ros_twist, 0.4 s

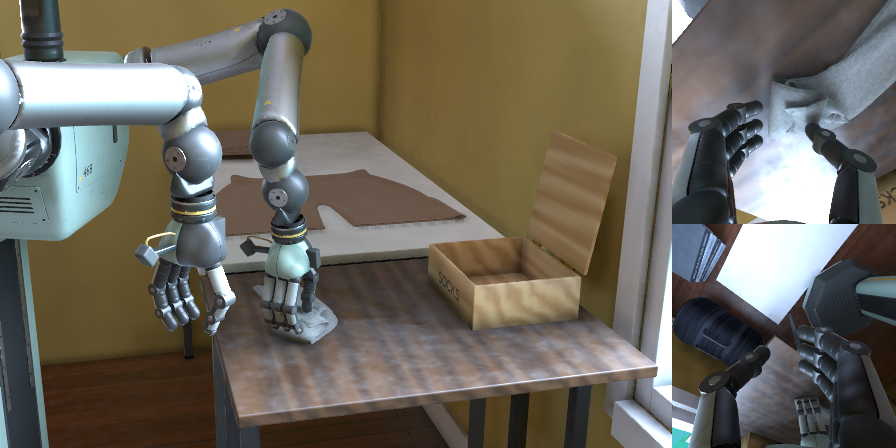R 378 -290 173, -3 1 -100, -91 42 3, 31, tips 0 -25 145, 23 24 147, 0 24 146, -23 24 146. L 460 25 49, 5 12 -99, 36 92 13, 49, tips 0 34 145, 23 -32 147, 0 -33 147, -23 -32 147. Base. Camera 723 -1385 677, -13 94 -31, 99 14 0

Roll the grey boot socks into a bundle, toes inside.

right_twist: {linear: {x: 0.000, y: 0.000, z: 0.000}, angular: {x: 0.00, y: 0.00, z: 0.00}}
right_gripper: {position: 0.032}
right_thumb: {thumb_x: 0.000, thumb_y: 0.000, thumb_z: 0.000}
right_index: {index_x: 0.000, index_y: 0.000, index_z: 0.000}
right_middle: {middle_x: 0.000, middle_y: 0.000, middle_z: 0.000}
right_ring: {ring_x: 0.000, ring_y: 0.000, ring_z: 0.000}
left_twist: {linear: {x: 0.001, y: 0.000, z: -0.058}, angular: {x: 0.00, y: 0.00, z: 0.00}}
left_gripper: {position: 0.042}
left_thumb: {thumb_x: 0.000, thumb_y: -0.013, thumb_z: 0.000}
left_index: {index_x: 0.000, index_y: 0.014, index_z: 0.000}
left_middle: {middle_x: 0.000, middle_y: 0.013, middle_z: 0.000}
left_ring: {ring_x: 0.000, ring_y: 0.011, ring_z: 0.000}
cmd_vel: {linear: {x: 0.000, y: 0.000}, angular: {z: 0.000}}
